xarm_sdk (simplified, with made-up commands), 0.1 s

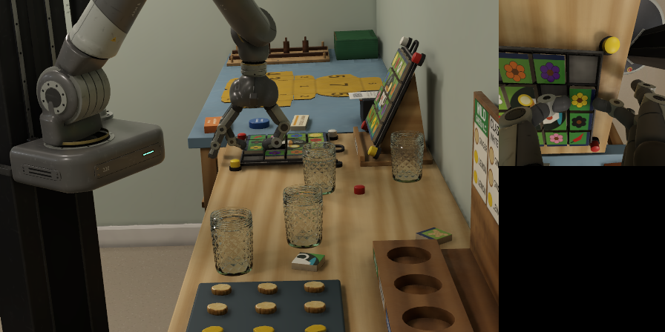R 240 374 25, -4 -2 -100, -84 -54 5, 35, tips 0 -30 158, 30 95 176, 0 28 160, -30 95 176. Base. Camera 1367 -1140 563, -58 76 -30, 81 59 -6
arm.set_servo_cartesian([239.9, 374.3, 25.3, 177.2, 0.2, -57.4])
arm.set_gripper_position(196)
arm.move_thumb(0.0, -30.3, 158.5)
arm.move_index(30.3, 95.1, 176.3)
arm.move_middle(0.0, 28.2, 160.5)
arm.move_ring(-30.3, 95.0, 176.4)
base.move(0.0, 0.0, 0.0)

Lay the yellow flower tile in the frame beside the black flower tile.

arm.set_servo_cartesian([239.7, 374.3, 25.4, 177.2, 0.2, -57.4])
arm.set_gripper_position(190)
arm.move_thumb(0.0, -31.4, 158.5)
arm.move_index(30.3, 95.3, 176.1)
arm.move_middle(0.0, 29.2, 160.5)
arm.move_ring(-30.3, 94.6, 176.5)
base.move(-0.1, 0.0, 0.0)
